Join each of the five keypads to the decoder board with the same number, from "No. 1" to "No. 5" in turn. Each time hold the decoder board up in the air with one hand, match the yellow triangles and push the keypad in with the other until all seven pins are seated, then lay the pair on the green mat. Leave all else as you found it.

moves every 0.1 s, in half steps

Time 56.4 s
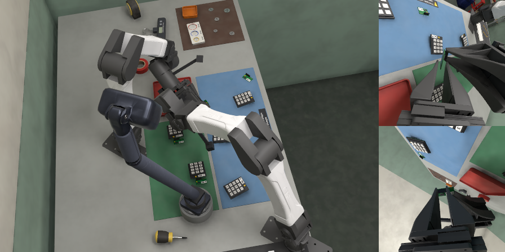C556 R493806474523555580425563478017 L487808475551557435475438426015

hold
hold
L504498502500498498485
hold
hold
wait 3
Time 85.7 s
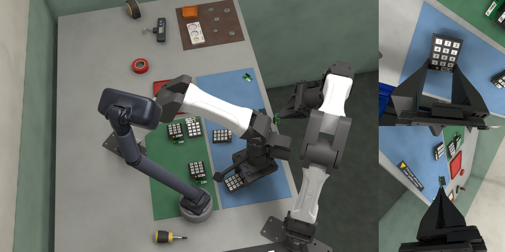C556 R543793452421554529441420487001 L516819416501600503451498587050

R354554497504446492500 L491392625534496462500
R345558483502442492500 L476392642543496453500
R350556471500444494500 L464402640551500447500
R374550467500452494500 L448428599553516447500
R400542468500460494500 L435458554551532453500
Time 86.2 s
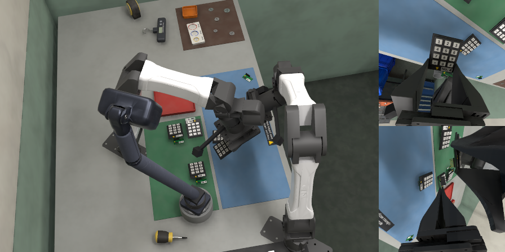C556 R517801448417555501447421469001 L509801435525594522449493586050

R432530474502472496500 L443492519544538465500
R459522482502482496500 L462516504533534478500
R480514493 L490522507521522487500
R490512497502494498500 L510520507512512491500
L518510507
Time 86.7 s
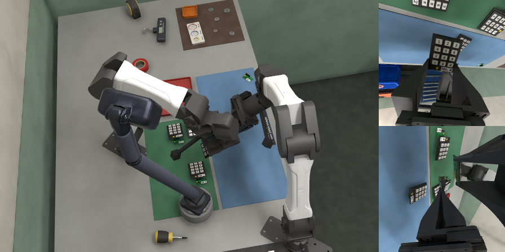C556 R507804444418556490451421463001 L499803437540586533464481591050

R500508502 L518504507502502496500
hold
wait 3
L508498504502498496500
L510496507504496494500
L513498509504494494500
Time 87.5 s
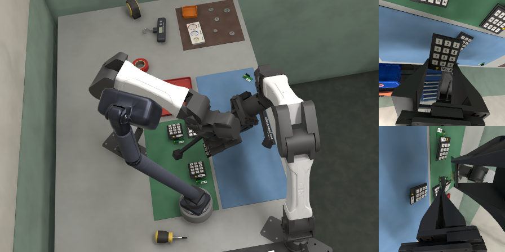C556 R507804444418556489451421463001 L500804438541585533464481591050

L515498511506492494500
L515500511
L513502509
hold
hold
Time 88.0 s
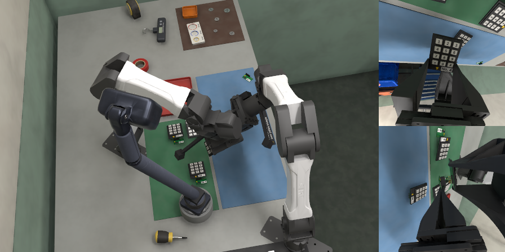C556 R507804444418556489451421463001 L502804439541584536462480590050

hold
L506502504
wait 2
L498502502502498502500
L494502502502498504500
L494502500
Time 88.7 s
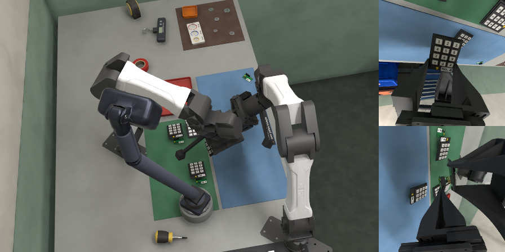C556 R507804444418556489451421463001 L502805439541584536461480590050

L494502502
hold
L496502502500496502500
hold
L498500502
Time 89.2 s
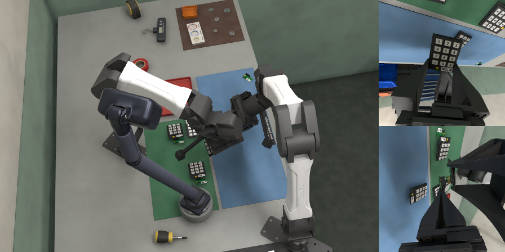C556 R507804444418556489451421463001 L502805440540584537461479590050

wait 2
L504502500500500500500
L508502500500502498500
L510504499
L510506499
L508506502500502500500
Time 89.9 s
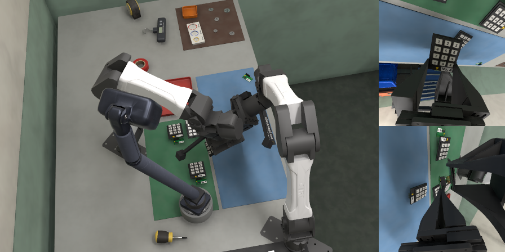C556 R507804444418556489451421463001 L502805440540584537461480590050

L506506502
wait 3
R489482491490502509500 L512498503502500494500
R479462481481504517500 L520496507503496490500
R470446474473506526500 L531496508505494486500
R464432468468508532500 L539496510507492480500
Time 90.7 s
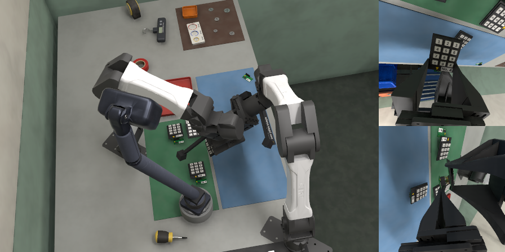C556 R507804444418557489451421463001 L502806440540584537461479590050

R458420464462508538500 L543500511509492477500
R454408461458510543500 L545502511509492475500
R451404459457510545500 L543504511509492475500
R449400457455510547500 L543504509
R449398455
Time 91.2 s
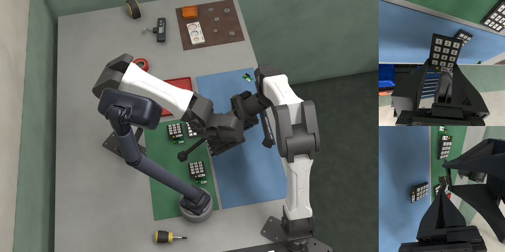C556 R507804444418556488451421463001 L503807441541582540459477588050

hold
hold
R471446478473508526500 L516498501500500494500
R490486497492504506500 L500498498496504504500
R502506506502502498500 L492496496494506508500
R511518509506500492500 L490496497493506510500
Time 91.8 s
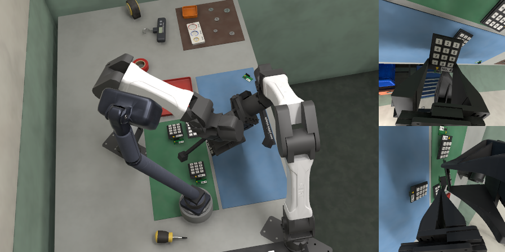C556 R507804445418556489451422462001 L503807441541582540460477589050

R513522511507500490500 L490498497
R515522511 L490498497
R512520507
R508516506504498492500 L494498498
R504510502502500496500 L500498502500502500500
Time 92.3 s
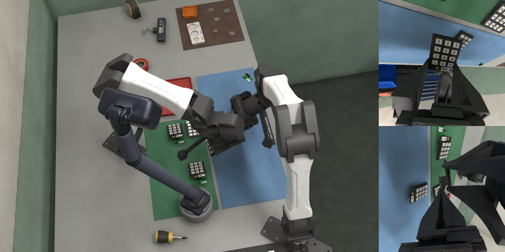C556 R507805445418557490450422462001 L503807441540584537461479590050

R502504498498500498500 L504496504502500498500
R502502498 L506496504
hold
hold
R502504500498500496514
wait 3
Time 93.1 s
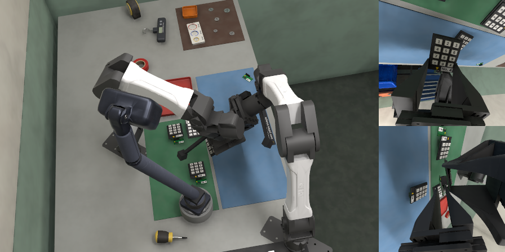C556 R507805445418557490450422462015 L503807441540584537461479590050

R514504505500504494500
R533504516501508486500
R561506540508520471500 L494504498498504502500
R587506575519540457500 L475516487493512510500
R610504604529562444500 L441532487484520527500
R626500625536580440500 L404544496473530550500
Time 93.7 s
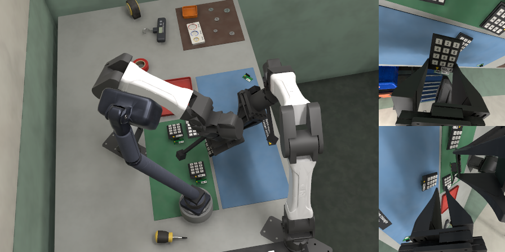C556 R514804450424564500440428465015 L502808441540584536463479590050

R632486636543596443500 L388550511464530560500
R638468638545606449500 L389550523456526561500
R640444636552612461500 L403554526453518551500
R642422632556614471500 L425560522458508537500
R639406618559612480500 L445562515467504526500
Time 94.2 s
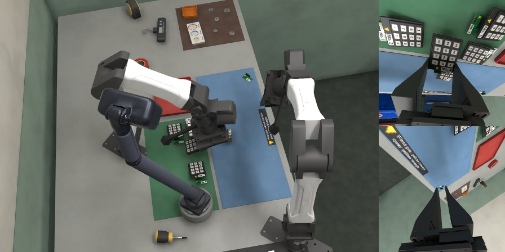C556 R538799470462576553409458496015 L484818447512598514475490596050

R634392602560606490500 L462558504479504517500
R621394579556594497500 L480546497486504509500
R603404556550576501500 L492532492492504502500
R578424535538558502500 L500520494
R555444523528540502500
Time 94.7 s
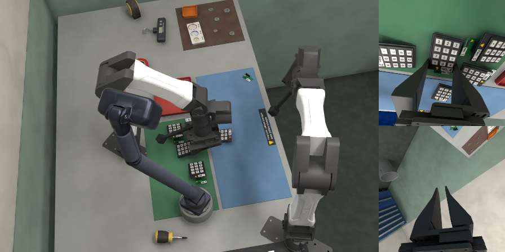C556 R558784482501557582414458530015 L478826447503600505476496597050

R535462516520526503500
R521476511
hold
hold
hold
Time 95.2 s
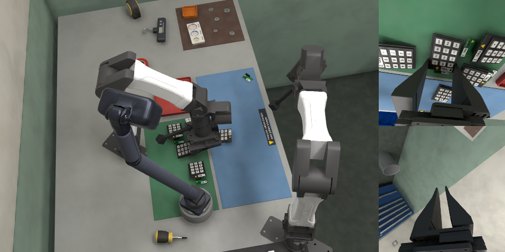C556 R562780483509551585418455536015 L478827447503600505476496597050

hold
L506504498498502498515
R504492502
hold
hold
L500498498498502500500
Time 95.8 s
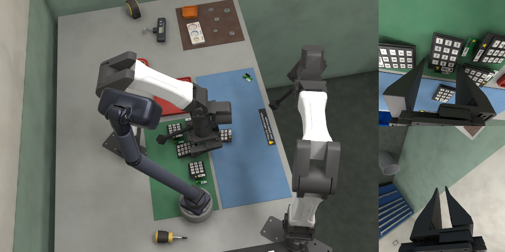C556 R562779483509551585418455536015 L478827447503600505477496597065

L486480501498502508500
L478460503499500512500
L501438512499498510500
L533426522500492504500
L579428543502486498500
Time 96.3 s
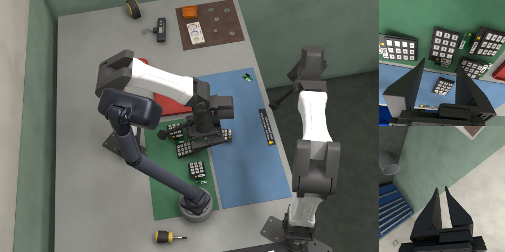C556 R562779483509551585418455536015 L480820449502600505475496597065

L610440566502480494500
L626456591504474494500
L629470607506472494500
L623482621506470494500
R505488510506506502500 L616492631506470494500
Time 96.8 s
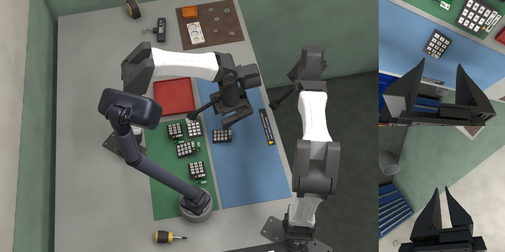C556 R562779483509551586418455536015 L505811464509599507458497591065

R510464539526524506500 L601502642506470494500
R510440576549542513500 L585512649506470496500
R488434603563554522500 L569520658506470496500
R457440613572556530500 L558528663506470496500
R430460598566546534500 L542534664506472496500
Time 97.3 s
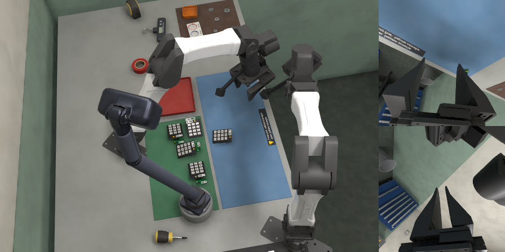C556 R560777491518540590425447539015 L523812490513598512441498581065

R418480577556536533500 L530536661508472496500
R431488552542526528500 L514536641506476496500
R452488533531518520500 L505532618506480498500
R477484519523514515500 L497524582504486500500
R493484510 L493518551
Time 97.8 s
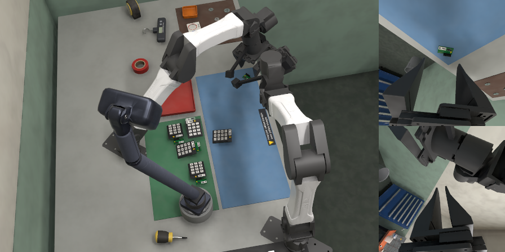C556 R545777502528521594440427534015 L530819520517597520427499568065

R500488508 L492512527
hold
L492506504
hold
L494504500500500502500
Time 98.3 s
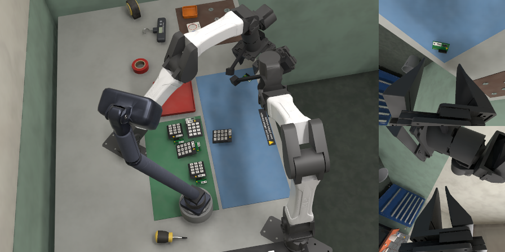C556 R544776503529518594442425533015 L529820524516596521426498567065

hold
L496504500500500502500
hold
hold
L513508509504500494471
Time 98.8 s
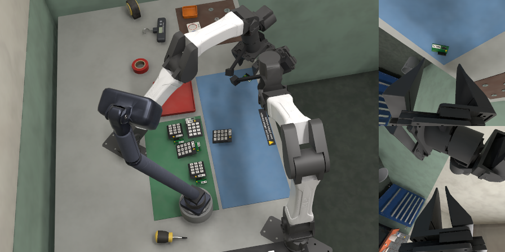C556 R544776503529518594442425533015 L529820523515597520426498567065

L523520511505498490500
L523530509503498490500
L520530507504498492500
L516522505
L512514501502498494500
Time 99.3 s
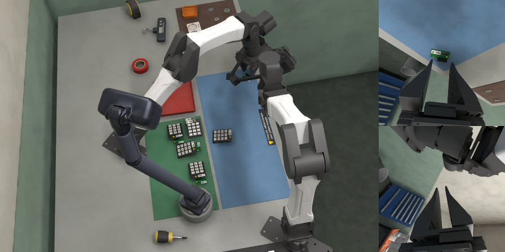C556 R544776503529518594442425533015 L530827523516597520425498567036

L508506502
hold
hold
L510494501502498496464
hold
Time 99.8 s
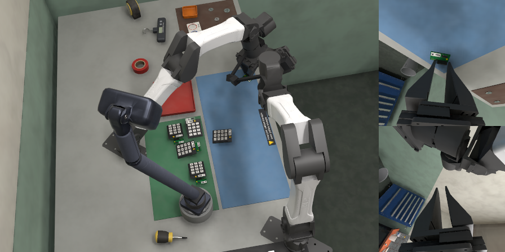C556 R544776503529518594442425533015 L530827523517596520425499566018

L508494502
hold
R502492502506504504500 L502494500500498498500
R502458506525514517500 L492484494496496502500
R500420508546526531500 L477466491492494504500
R480400505565532546500 L466434502492482498500
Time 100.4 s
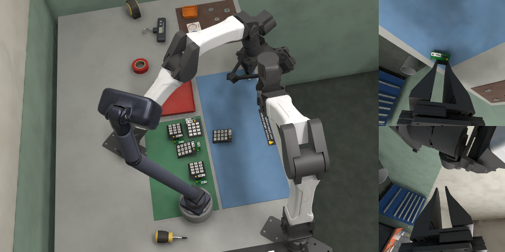C556 R543773504533513594448420529015 L530825524517596521424499566018

R456404503575532556500 L455404515491470490500
R436474510567528556500 L440380532493454480500
R427554516551524553500 L438372536492444472500
R433618516533520544500 L454396497488450471500
R442650509520516535500 L481428451484464475500
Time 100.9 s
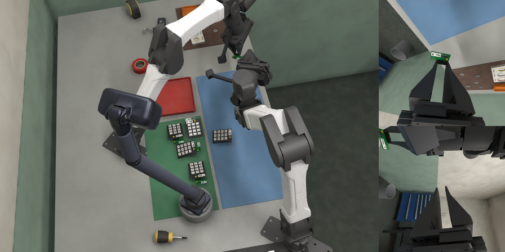C556 R528782506542500591473405513015 L519805529522595523411510545018

R458646498514514525500 L513468413483482483500
R471628492509510519500 L540496401485496487500
R481590489509508514500 L545508419487502491500
R489556491509506512500 L537508444
R496524494 L526502468
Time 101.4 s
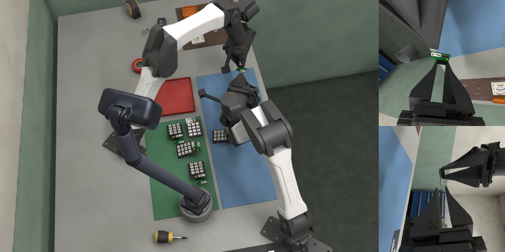C556 R522806505545504589479403515015 L523805514526595516411517542018

R500506498508504508500 L517498483
L512496493500498496500
hold
hold
hold
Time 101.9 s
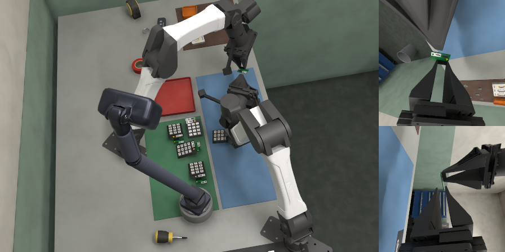C556 R522807505545503589481403513015 L524804512527595515411518542018

R507500512502498504500
R511502523500494504500
R516502529
R516502529500494504500
R509508519
R505510512
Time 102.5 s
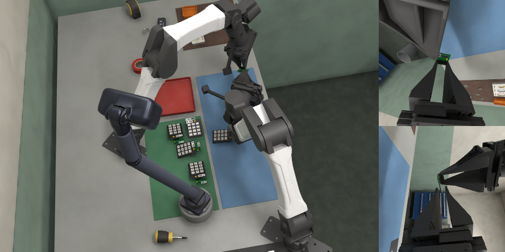C556 R526806509545502589482402511015 L524804512527595515411518542018

hold
R498508504
hold
hold
R496506502498498500485
hold
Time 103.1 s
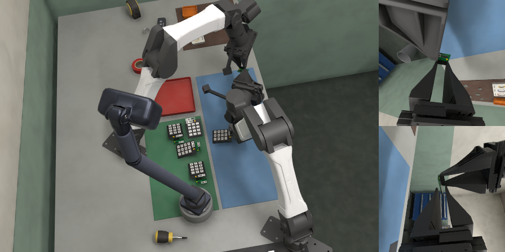C556 R526806510544502590483402511013 L524804512527595515411518542018

hold
hold
hold
hold
L504498500500500498540
L504498500500500498540
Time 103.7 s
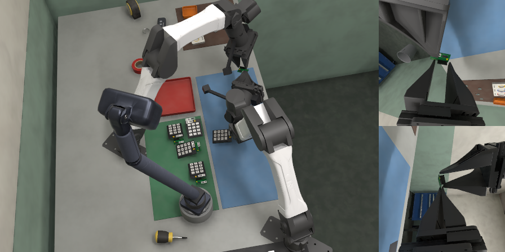C556 R526806510544503590482402512001 L524804512526595516411518542038

R498506502 L504498500500500498539
hold
hold
hold
L496494496498502502500
L481488491494506508500
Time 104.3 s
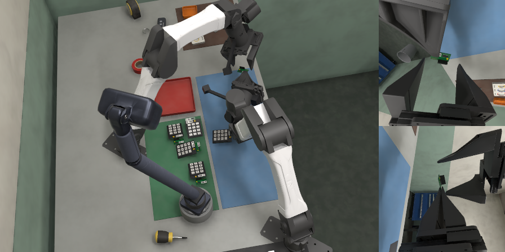C556 R526806510544503590482402512001 L524804512527595516411518542066

L479472485495514510500
L483452479500526508500
R488510503494484496500 L481434455506538506500
R472518504485460487500 L473418419512552505500
R474526498475434479500 L461414384516564505500
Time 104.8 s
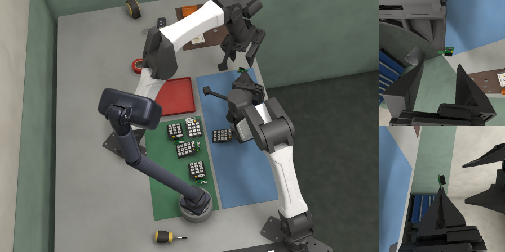C556 R526807510539504592480403513001 L523793507529595515419516556066

R487528483468414474500 L450418363520574505500
R507528455464402474500 L449448355522582507500
R523530418465394478500 L459488356522590507500
R531526378467388486500 L474536361521594511500
R531516340472386494500 L489582374519594515500
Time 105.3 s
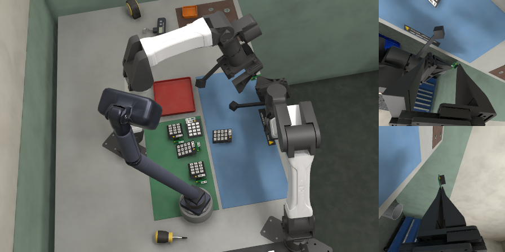C556 R538809502496518598462409515001 L514788477530595509456506590066

R523504312478390501500 L495614390515586517500
R518492299486400509500 L494636404511574517500
R515484307493416514500 L490636426509558515500
R514482331497436516500 L483622451507540514500
R508482367501454514500 L486600475505526510500
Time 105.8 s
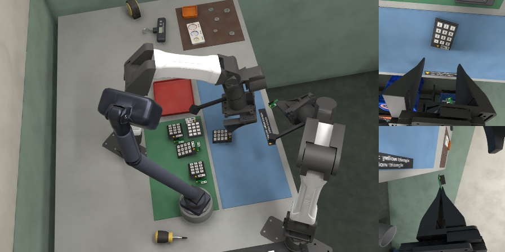C556 R548806472456523587461408504001 L508812459516599501495499600066

R500486406 L494570492504514506500
R492490440500476506500 L502542500
R492494464500484504500 L506522504
R493498478 L506512504502502498500
hold
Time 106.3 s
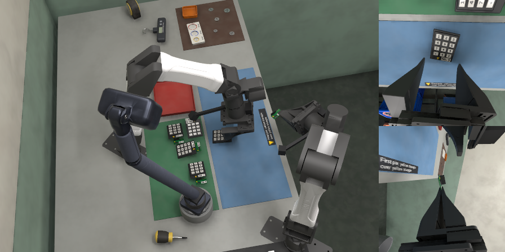C556 R549805463446521582464407500001 L507819458513599502498499600066

hold
hold
hold
L512516501502500496500
L518530499500498494500
L514544499500498496500
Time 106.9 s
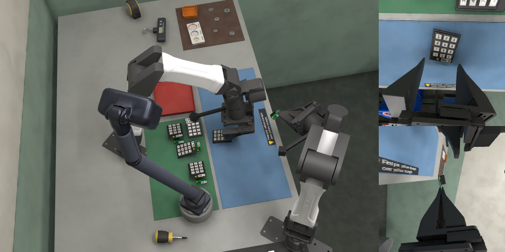C556 R548805462445521581464407499001 L508821458514599502498499600066

L508548498500498498500
L504540496
L502528496500498500500
hold
hold
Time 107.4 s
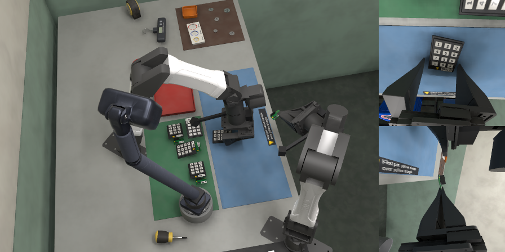C556 R548805462445521581464407499001 L507827458513599501498499600066

hold
L504504500
L504504500500498498460
L504504500500498498460
L502504500500498498460
L502502500500500498490
R496500496 L500498500500500500490
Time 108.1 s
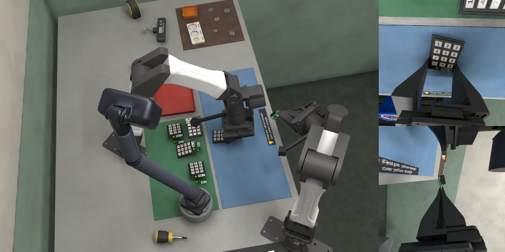C556 R548805462445521581464407499001 L508827458513599501498499600050

R482500495500492500500 L484480503502502506490
R460498494500486500500 L468454506507506512500
R429500490500474500500 L456418503517516509500
R395500484500464500500 L446386493528528504500
R366500474500454500500 L430368474538544494500
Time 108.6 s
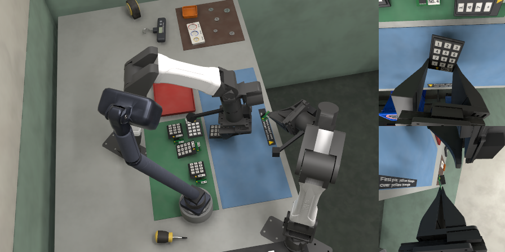C556 R540804462438520576464407496001 L505819457514599505502494600050

R345502461498448500500 L420366461541554484500
R339504447498444500500 L417388453537556480500
R344504439498444500500 L427422454529550478500
R368506438498452500500 L454464471521536487500
R395504444498460500500 L483494489514520493500
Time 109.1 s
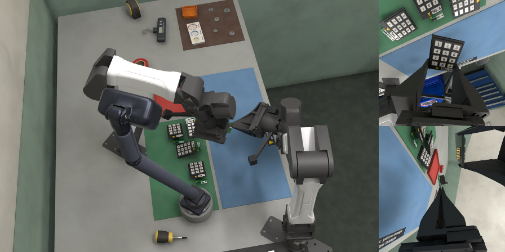C556 R509804452415520549468407484001 L493799446532594515532474591050

R429504458498472500500 L502508502
R454502473498482500500 L508508506
R475502483 L510506505
R487502491500494500500
R494502494
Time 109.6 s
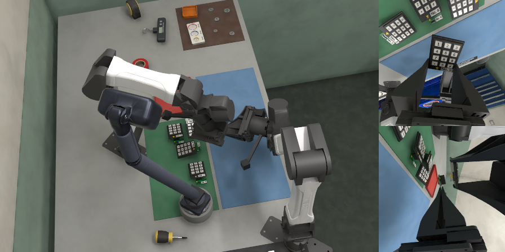C556 R501804448411520540470406481001 L493800446533593516534473590050

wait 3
L506502506504498498500
L508504506506496498500
L508506508506494498500
hold
L504504508
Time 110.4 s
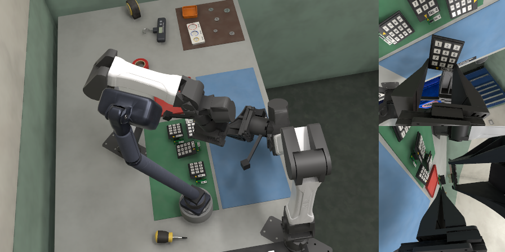C556 R501804448411520540470406481001 L493801447532593518533471590050

hold
L504502504
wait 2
L506502502
L506504502
L506506504
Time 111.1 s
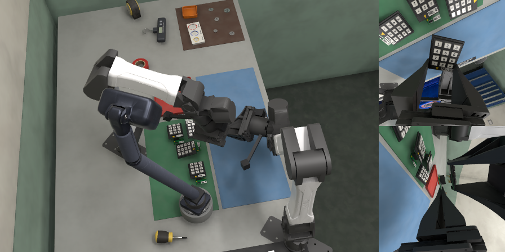C556 R501804448411520540470406481001 L494801447532593519532471590050

L506508504
hold
L504506504502498500500
hold
hold
